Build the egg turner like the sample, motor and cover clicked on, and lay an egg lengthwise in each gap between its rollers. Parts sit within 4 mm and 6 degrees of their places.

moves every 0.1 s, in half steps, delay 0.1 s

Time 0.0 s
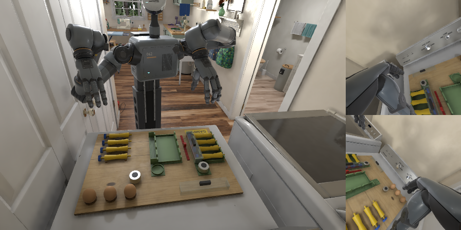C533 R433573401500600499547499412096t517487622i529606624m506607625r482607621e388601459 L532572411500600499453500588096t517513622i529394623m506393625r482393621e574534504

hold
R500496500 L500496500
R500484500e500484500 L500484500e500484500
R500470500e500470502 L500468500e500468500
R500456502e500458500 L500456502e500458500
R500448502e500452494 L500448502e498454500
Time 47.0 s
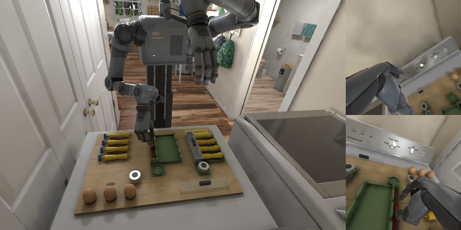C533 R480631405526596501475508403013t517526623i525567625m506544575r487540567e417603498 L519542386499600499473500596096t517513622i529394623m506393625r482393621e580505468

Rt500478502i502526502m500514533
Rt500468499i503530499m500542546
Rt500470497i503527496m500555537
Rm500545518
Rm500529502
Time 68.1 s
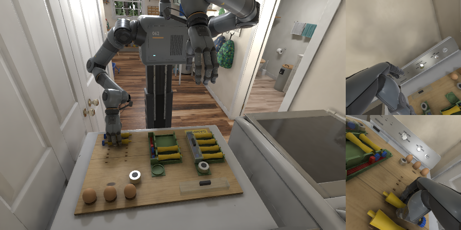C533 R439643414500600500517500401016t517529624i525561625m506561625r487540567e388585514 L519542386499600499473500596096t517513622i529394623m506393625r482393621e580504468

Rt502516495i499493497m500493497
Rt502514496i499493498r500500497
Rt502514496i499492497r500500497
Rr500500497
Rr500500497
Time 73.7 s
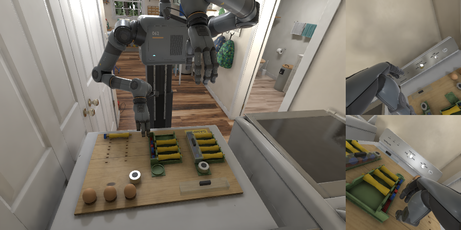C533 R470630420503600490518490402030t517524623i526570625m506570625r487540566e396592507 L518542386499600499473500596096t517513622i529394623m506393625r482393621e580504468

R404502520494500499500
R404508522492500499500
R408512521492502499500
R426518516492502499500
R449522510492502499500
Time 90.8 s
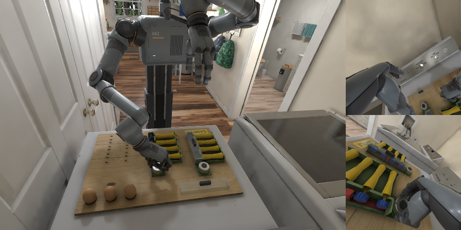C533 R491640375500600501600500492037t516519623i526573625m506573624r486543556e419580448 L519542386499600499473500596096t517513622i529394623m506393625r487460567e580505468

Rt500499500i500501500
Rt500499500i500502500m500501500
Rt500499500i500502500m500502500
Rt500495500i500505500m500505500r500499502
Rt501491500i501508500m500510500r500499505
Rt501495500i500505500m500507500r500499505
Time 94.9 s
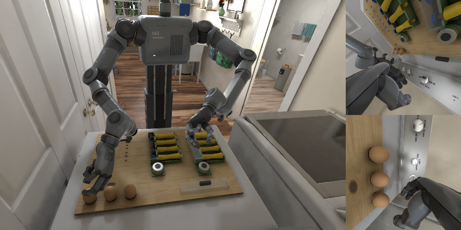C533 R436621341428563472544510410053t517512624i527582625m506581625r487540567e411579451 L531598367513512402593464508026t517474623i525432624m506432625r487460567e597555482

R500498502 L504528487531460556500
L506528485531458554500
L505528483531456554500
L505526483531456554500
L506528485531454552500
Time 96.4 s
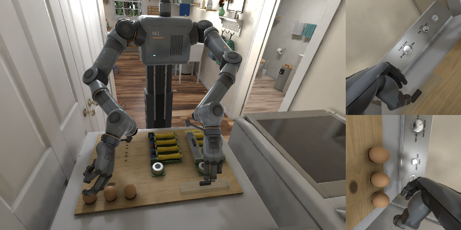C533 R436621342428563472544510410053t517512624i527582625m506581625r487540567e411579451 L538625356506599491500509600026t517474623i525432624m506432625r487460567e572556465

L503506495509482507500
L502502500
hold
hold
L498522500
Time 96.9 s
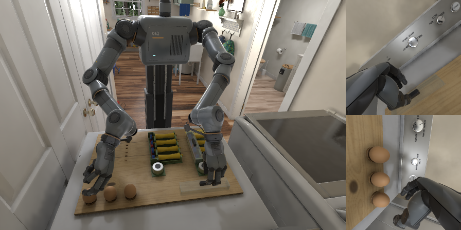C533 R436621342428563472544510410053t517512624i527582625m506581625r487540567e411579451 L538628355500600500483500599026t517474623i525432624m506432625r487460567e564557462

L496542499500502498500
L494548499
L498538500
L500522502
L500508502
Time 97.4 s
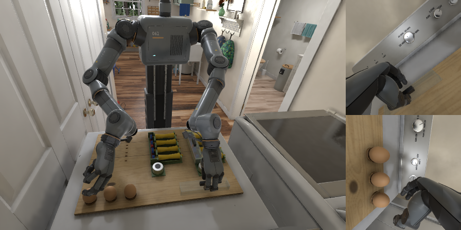C533 R436621341428563472544510410053t517512624i527582625m506581625r487540567e411579451 L538636355500600500484500599026t517474623i525432624m506432625r487460567e557561463

hold
Li500502500m500503500
Li500504500m500505500
Lm500505500
Li500504500m500501500
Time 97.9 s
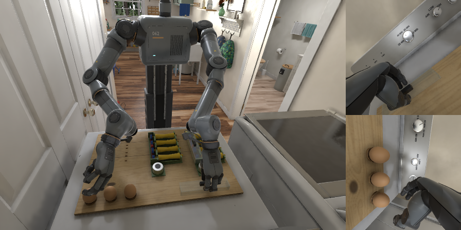C533 R436621341428563472544510410053t517512624i527582625m506581625r487540567e411579451 L538638355501600500484500599024t517475623i525434624m506435625r487460567e557561463

Li500504500m500499499
L502500500i500504500
Li500504500m500499500
L500500500t500493499i500502499m500503499r500500499
Li500502499m500504499r500500498
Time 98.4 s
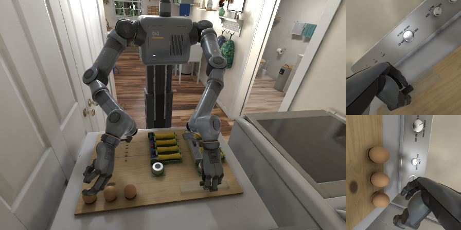C533 R436621342428563472544510410053t517512624i527582625m506581625r487540567e411579451 L538638355501600500484500599022t517475624i525439625m506434624r487460567e556561463

Lr500500497
hold
hold
Li500503499m500499500
Lt500498500i500500499m500497501r500500501
Lt500501500i500496500m500495501r500500502
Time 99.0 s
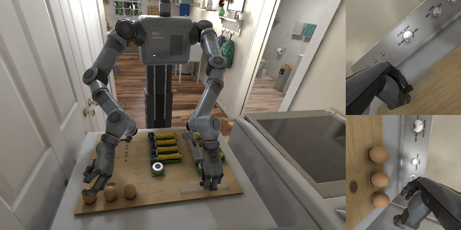C533 R436621342428563472544510410053t517512624i527582625m506581625r487540567e411579451 L538638355500600500484500599019t517473624i525437625m506438623r487460564e556561463

Lt500504500i501493500m500495501
Lt500505501r500500502
Lt500504500i500498500
L500490500
L500472500t500502500
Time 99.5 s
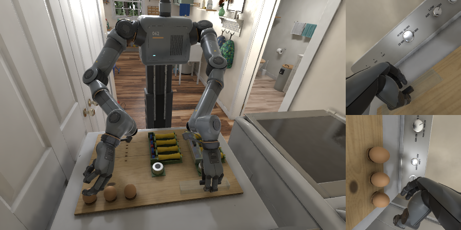C533 R436621342428563472544510410053t517512624i527582625m506581625r487540567e411579451 L538638355501600500484500599026t517474624i525432624m506432624r487460567e556561463

L500460500t501500500e534476496
L500462502t500499500
L500472502
hold
hold
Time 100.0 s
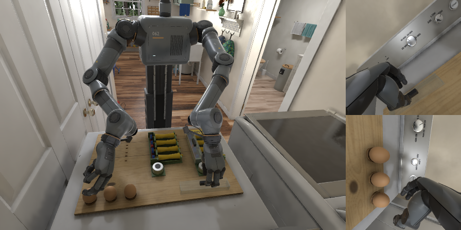C533 R436621342428563472544510410053t517512624i527582625m506581625r487540567e411579451 L538630355501600500484500599027t517475623i525432624m506432624r487460567e563557462

hold
L500500500
L500502500
L502520500500502500500
L502538498500506502500
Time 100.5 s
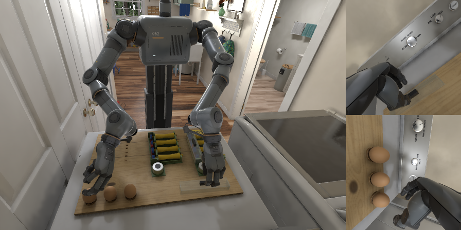C533 R436621342428563472544510410053t517512624i527582625m506581625r487540567e411579451 L538630355500600500484500599026t517475623i525432624m506432624r487460567e563557462

L500544498
L500538498498502500500
L500522500
hold
Lt501495500i500504500m500505500
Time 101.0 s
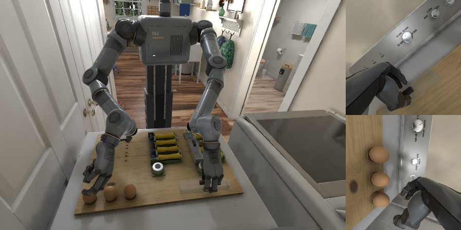C533 R436621342428563472544509410053t517512624i527582625m506581625r487540567e411579451 L538638355500600500487500599028t516476623i525432624m506432624r487460567e556561463

hold
Lt500494500i500504500m500505500
Lt500494500i500504500m500505500
Lt500494500i500504500m500505500
Lt500493499i500504500m500500499
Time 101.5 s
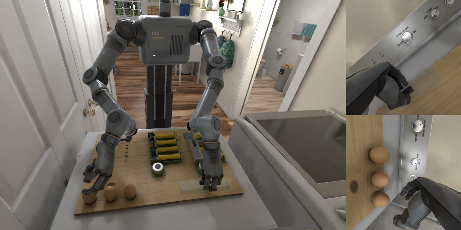C533 R436621342428563472544509410053t517512624i527582625m506581625r487540567e411579451 L538638355500600500487500599021t516474624i525437625m506437625r487460567e556561463

Lt500491499i500505500m500500499
Li500505500
Lt501492499i500500499
Lt501491499i500500499
Lt501491498i500505499m500503499
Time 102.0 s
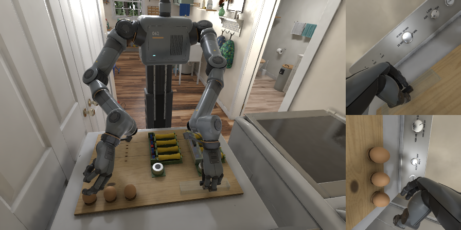C533 R436621342428563472544509410053t517512624i527582625m506581625r487540567e411579451 L537638355500600500487500599017t516471624i525439625m506436625r487460567e556561463

Lt502479493i499512497m500509496r500500497
Lt504469487i498518494m500515493
Lt505466485i498520492m500516492r500500497
Lm500509496r500500497
Li498522491r500500497
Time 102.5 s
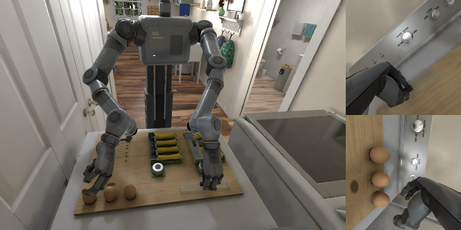C533 R436621342428563472544509410053t517512624i527582625m506581625r487540567e411579451 L537638355499600499487501599009t516466623i525438626m506443622r487460564e556561463

Lr500500497
Lr500500497
hold
L499500504502504500500r500499497
L491486510502512500500
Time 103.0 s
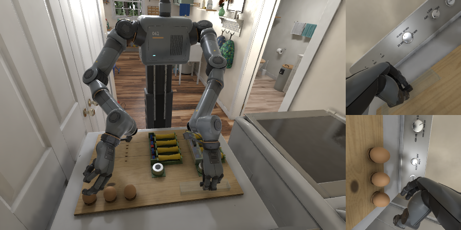C533 R436621342428563472544509410053t517512624i527582625m506581625r487540567e411579451 L537638355500600499487501599009t516466623i525438626m506443622r487460559e556561463

L483474517502522500500
L476468524500530500500t506470487r500499499
L467470532500534500500
L458474539500536500500e548478510
L451478545500536500500
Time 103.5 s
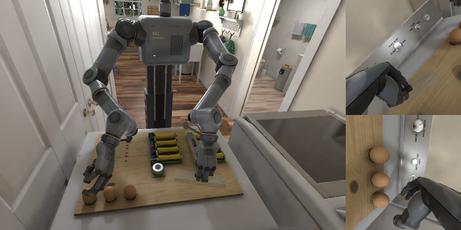C533 R437621342428563472544510410053t517512624i527582625m506581625r487540567e411579451 L531631361500600500511500599009t515465623i525438626m506442622r487458557e568558464

L447480547502536500500
L441482550502536502500
L438482553500536502500
L436484555500536500500
L434486555502538500500
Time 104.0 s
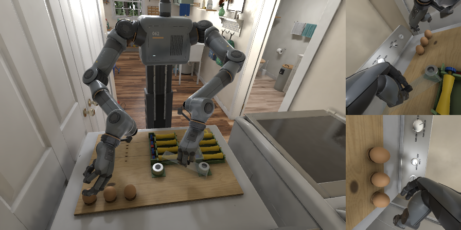C533 R436621341428563472544510410053t517512624i527582625m506581625r487540567e411579451 L517627373500600499540501592009t515465623i525438626m506442622r487458557e577554467

L434490555502536502500e506480497
L434492557500536502500
L438492555500536500500
L440494552502536500500
L441496550502536500500
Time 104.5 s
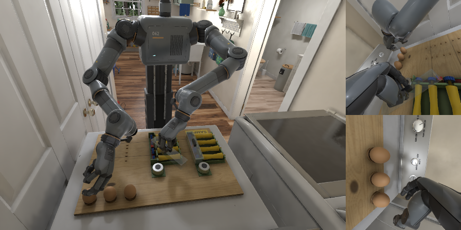C533 R436621341428563472544510410053t517512624i527582625m506581625r487540567e411579451 L498624389500600499571500570009t515465623i525438626m506442622r487458557e579550466

L445500548500536500500t508470487m500510495r500499499
L450502543500536500500
L458504537500536502500
L464504530502536502500
L474506525502536500500
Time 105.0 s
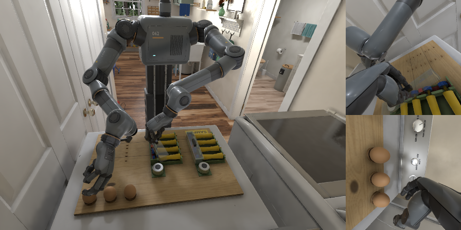C533 R436621341428563472544510410053t517512624i527582625m506581625r487540567e411579451 L485624401499600500591501542009t516465623i525438626m506442622r486457556e575549463

L482508515500532500500e478500491
L489508510500526500500
L495504505500518500500
L498502502
hold
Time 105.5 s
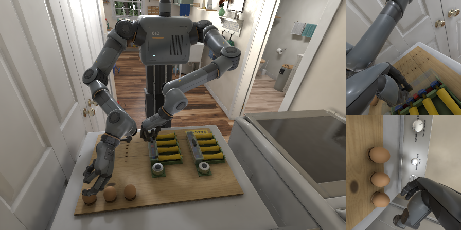C533 R436621341428563472544510410053t517512624i527582625m506581625r487540567e411579451 L481626404500600500598500519009t516465623i525438626m506442622r486457556e570549462

hold
hold
L501500506498502498500
L504502512495502497500
L504512510495502497500
L503526504
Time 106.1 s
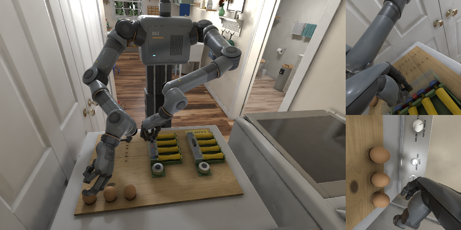C533 R436621341428563472544510410053t517512624i527582625m506581625r487540567e411579451 L481626405501600499598500518009t516465623i525438626m506442622r486457556e570549462

L500532500
L500544500t505470486i498521491
L500546500
hold
hold
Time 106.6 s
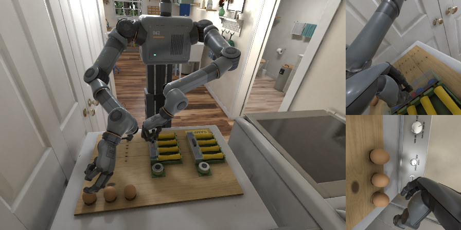C533 R437620343428563471544509410053t517512624i527582625m506581625r487540567e412579451 L482628406500600496598501519009t516467623i525439625m506444622r486457556e570551462

R494508491 L500544500
hold
L500540500
R500506490 L502522500
L500504500e502490498
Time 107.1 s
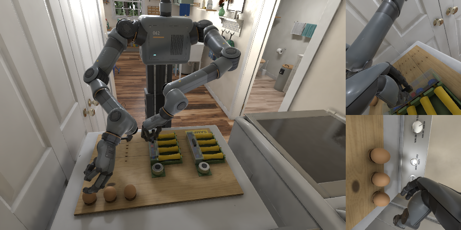C533 R437621343428563471544509410053t517512624i527582625m506581625r487540567e411579451 L482628406500600497598501519009t516468623i525440625m506445621r486457556e570551462

R499504492 L496496501e501484496
L496492501
L498488502
R503496506
hold
